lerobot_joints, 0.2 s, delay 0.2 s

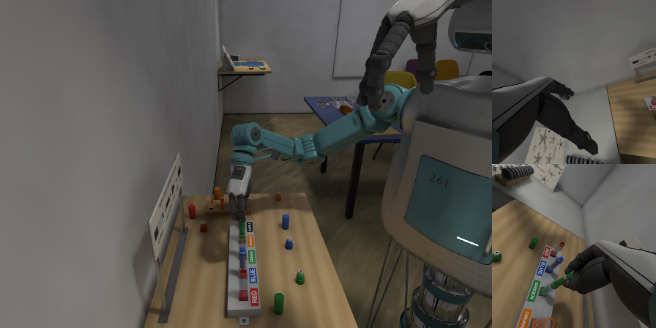R joints 23 45 2 102 68 -84 -26, 475 -354 977, 0 5 -100, 78 62 3, 6, tips 15 35 125, 24 57 126, 6 55 126. L joints 123 7 -60 75 72 -115 61, 472 28 1383, 0 0 -100, -100 0 0, 96, tips 15 12 123, 21 -106 124, 4 -106 125. Torso joints 350. Base. Camera 834 252 1465, -48 -77 -43, -85 53 -1
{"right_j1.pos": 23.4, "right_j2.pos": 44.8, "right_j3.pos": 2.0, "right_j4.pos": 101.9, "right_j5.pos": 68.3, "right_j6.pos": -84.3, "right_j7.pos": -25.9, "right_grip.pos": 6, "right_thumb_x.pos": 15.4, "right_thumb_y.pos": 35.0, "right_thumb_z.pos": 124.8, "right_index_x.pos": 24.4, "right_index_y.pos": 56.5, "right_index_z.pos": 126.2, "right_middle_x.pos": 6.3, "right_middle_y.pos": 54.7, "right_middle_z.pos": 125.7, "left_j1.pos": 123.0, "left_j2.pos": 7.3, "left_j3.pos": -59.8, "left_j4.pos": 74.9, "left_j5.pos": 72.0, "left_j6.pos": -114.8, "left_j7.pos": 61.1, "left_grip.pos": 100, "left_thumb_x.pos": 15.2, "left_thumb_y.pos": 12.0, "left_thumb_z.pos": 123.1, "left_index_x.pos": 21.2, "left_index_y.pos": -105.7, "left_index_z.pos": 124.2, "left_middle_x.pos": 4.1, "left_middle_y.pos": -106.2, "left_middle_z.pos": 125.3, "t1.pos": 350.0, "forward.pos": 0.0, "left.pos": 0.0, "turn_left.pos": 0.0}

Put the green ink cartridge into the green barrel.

{"right_j1.pos": 19.5, "right_j2.pos": 42.8, "right_j3.pos": 1.3, "right_j4.pos": 99.3, "right_j5.pos": 66.4, "right_j6.pos": -79.4, "right_j7.pos": -29.9, "right_grip.pos": 0, "right_thumb_x.pos": 16.3, "right_thumb_y.pos": 42.3, "right_thumb_z.pos": 122.7, "right_index_x.pos": 22.4, "right_index_y.pos": 50.5, "right_index_z.pos": 124.2, "right_middle_x.pos": 6.4, "right_middle_y.pos": 51.8, "right_middle_z.pos": 124.7, "left_j1.pos": 123.0, "left_j2.pos": 7.3, "left_j3.pos": -59.8, "left_j4.pos": 74.9, "left_j5.pos": 72.0, "left_j6.pos": -114.8, "left_j7.pos": 61.2, "left_grip.pos": 100, "left_thumb_x.pos": 15.2, "left_thumb_y.pos": 12.0, "left_thumb_z.pos": 123.1, "left_index_x.pos": 21.2, "left_index_y.pos": -105.7, "left_index_z.pos": 124.2, "left_middle_x.pos": 4.1, "left_middle_y.pos": -106.2, "left_middle_z.pos": 125.3, "t1.pos": 350.0, "forward.pos": -0.2, "left.pos": -0.1, "turn_left.pos": 0.0}
